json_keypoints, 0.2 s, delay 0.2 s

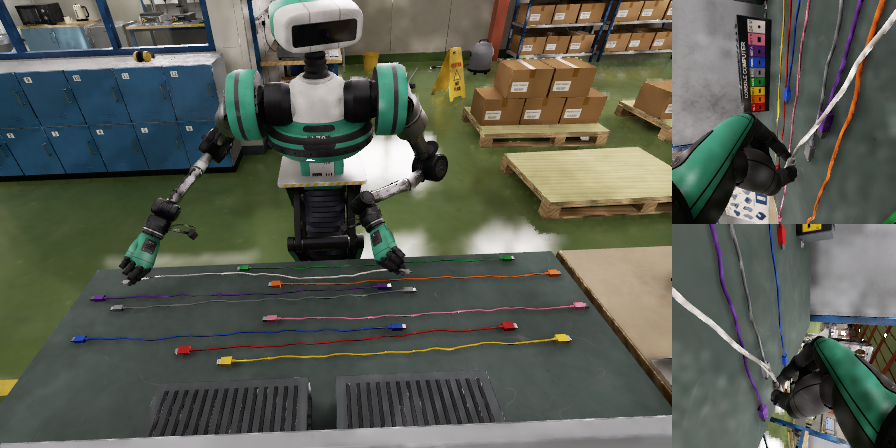R 303 -557 64, 16 -69 -71, 97 23 -1, 1, tips 15 35 125, 16 57 127, 6 44 67, -9 40 60, -21 40 54. L 308 219 64, 15 69 -70, -98 22 1, 1, tips 15 -35 125, 16 -57 127, 6 -44 66, -10 -40 59, -21 -40 53. Base. Camera 1079 38 795, -81 0 -59, 2 100 -3
{"right": {"points": [283.5, -474.6, 148.7, 292.9, -559.7, 63.9, 313.0, -554.8, 63.8], "thumb": [15.4, 34.6, 124.6], "index": [16.5, 56.9, 126.6], "middle": [6.2, 43.7, 67.3], "ring": [-9.5, 40.0, 59.6], "little": [-21.1, 39.7, 53.9]}, "left": {"points": [289.5, 135.6, 148.0, 297.6, 221.2, 63.7, 317.8, 216.7, 63.5], "thumb": [15.4, -34.6, 124.5], "index": [15.9, -56.9, 126.7], "middle": [6.3, -43.7, 66.2], "ring": [-9.5, -40.5, 58.9], "little": [-21.0, -39.8, 53.3]}, "base": [0.0, 0.0, 0.000]}

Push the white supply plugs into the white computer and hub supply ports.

{"right": {"points": [316.6, -421.6, 165.0, 351.4, -499.2, 79.8, 368.6, -488.9, 79.8], "thumb": [16.4, 47.9, 120.5], "index": [17.6, 43.2, 122.2], "middle": [6.3, 44.7, 63.6], "ring": [-10.0, 41.1, 57.4], "little": [-21.1, 40.6, 52.3]}, "left": {"points": [323.1, 171.6, 164.9, 357.1, 250.6, 80.6, 374.4, 240.6, 80.5], "thumb": [16.5, -48.9, 120.0], "index": [18.1, -41.7, 121.4], "middle": [6.3, -44.7, 64.3], "ring": [-10.0, -41.4, 57.4], "little": [-21.0, -40.8, 52.4]}, "base": [-0.1, 0.0, 0.000]}
